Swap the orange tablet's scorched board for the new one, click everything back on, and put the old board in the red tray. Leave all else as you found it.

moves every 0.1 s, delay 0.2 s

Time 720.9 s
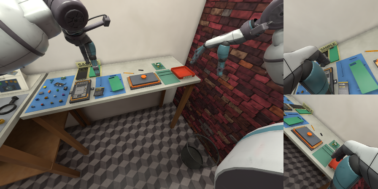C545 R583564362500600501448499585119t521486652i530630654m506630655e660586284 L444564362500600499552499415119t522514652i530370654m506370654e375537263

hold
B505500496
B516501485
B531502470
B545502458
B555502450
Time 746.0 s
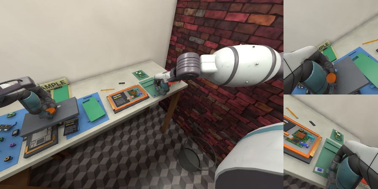C545 R531608361500600500458500591000t524545633i528569635m508554585e655542311 L413582308501600503552501415028t522465653i534417655m509417654e348543198

R500503500
R500501500
hold
hold
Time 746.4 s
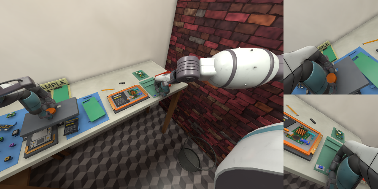C545 R531610361500600500458500591000t524545633i528569635m508554585e655543311 L413582308501600502552501415028t521465654i534417655m509417654e348543198

Rt500503499i500497499
Rt500501500i500499500
Rt500499500i500501500
hold
Rt500498500i500502500
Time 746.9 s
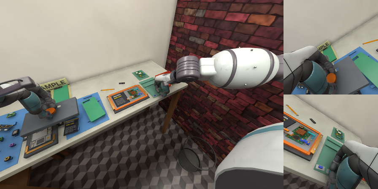C545 R531610361500600500458500591000t524545633i527569635m508554585e655543311 L413582308501600502552501415028t521465654i534417655m509417654e348543198

R500500500
Rt500496500i499505500
Rt500496500i499508500m500500503
Ri499508500m500500505
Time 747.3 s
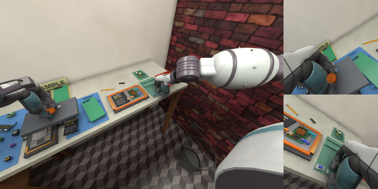C545 R531610361500600500458500591000t524543633i527571635m508554585e655543311 L413582308501600502552501415028t521465654i534417655m509417654e348543198

Rt500499500i499503500m500500506
hold
Ri500499501m500501503
R500499500i500499501
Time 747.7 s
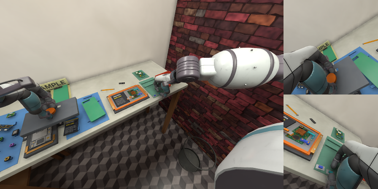C545 R531610361500600500458500591005t524540633i526578635m508554591e655543311 L413582308501600502552501415028t521465654i534417655m509417654e348543198

R499496500
R497491499i500499500
R492485498
R487481496
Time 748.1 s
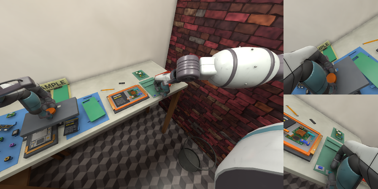C545 R530608360500600500458500591005t524540633i526577636m508555592e655542311 L413582308501600502552501415028t521465654i534417655m509417654e348543198

R477481494
R469484492
R462491490e457440534
R458496488
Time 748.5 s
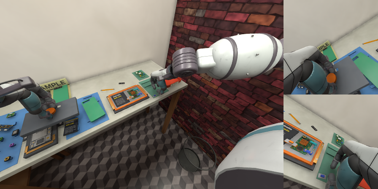C545 R523601358500600500458500591005t524540633i526576636m508555592e650531317 L413582308501600502552501415028t521465654i534417655m509417654e348543198

R455500487
R453500487
R454502488
R459505489500501501500
